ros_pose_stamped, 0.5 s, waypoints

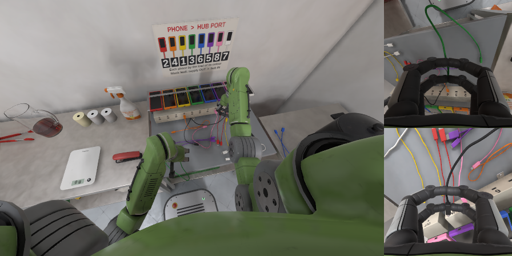R 522 -303 135, 0 0 -100, 53 85 0, 0, tips 20 -6 129, 18 4 128, -18 11 129, -18 -11 130. L 315 4 147, 20 -16 -97, 22 97 -12, 0, tips 18 4 131, 18 -5 131, -18 -6 130, -18 6 130. Base. Camera 99 -15 737, 52 -11 -85, -20 -98 0
right_pose: {position: {x: 0.5219, y: -0.3027, z: 0.1347}, orientation: {x: -0.275, y: -0.961, z: -0.001, w: 0.002}}
right_gripper: {position: 0.0000}
right_thumb: {thumb_x: 0.0198, thumb_y: -0.0057, thumb_z: 0.1286}
right_index: {index_x: 0.0184, index_y: 0.0037, index_z: 0.1284}
right_middle: {middle_x: -0.0184, middle_y: 0.0109, middle_z: 0.1293}
right_ring: {ring_x: -0.0184, ring_y: -0.0114, ring_z: 0.1296}
left_pose: {position: {x: 0.3151, y: 0.0038, z: 0.1467}, orientation: {x: 0.103, y: 0.986, z: -0.070, w: 0.109}}
left_gripper: {position: 0.0000}
left_thumb: {thumb_x: 0.0184, thumb_y: 0.0038, thumb_z: 0.1309}
left_index: {index_x: 0.0184, index_y: -0.0050, index_z: 0.1311}
left_middle: {middle_x: -0.0184, middle_y: -0.0064, middle_z: 0.1300}
left_ring: {ring_x: -0.0184, ring_y: 0.0057, ring_z: 0.1296}
base: {forward: 0.0000, left: 0.0000, turn_left: 0.000}

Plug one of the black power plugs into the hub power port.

right_pose: {position: {x: 0.5568, y: -0.3558, z: 0.0439}, orientation: {x: -0.002, y: -1.000, z: 0.002, w: 0.002}}
right_thumb: {thumb_x: 0.0187, thumb_y: 0.0148, thumb_z: 0.1109}
right_index: {index_x: 0.0184, index_y: -0.0261, index_z: 0.1001}
right_middle: {middle_x: -0.0184, middle_y: -0.0206, middle_z: 0.1013}
right_ring: {ring_x: -0.0184, ring_y: 0.0208, ring_z: 0.1006}
left_pose: {position: {x: 0.3152, y: 0.0035, z: 0.1466}, orientation: {x: 0.103, y: 0.986, z: -0.070, w: 0.109}}
left_thumb: {thumb_x: 0.0184, thumb_y: -0.0203, thumb_z: 0.1077}
left_index: {index_x: 0.0184, index_y: 0.0300, index_z: 0.0961}
left_middle: {middle_x: -0.0184, middle_y: 0.0273, middle_z: 0.0970}
left_ring: {ring_x: -0.0184, ring_y: -0.0269, ring_z: 0.0985}
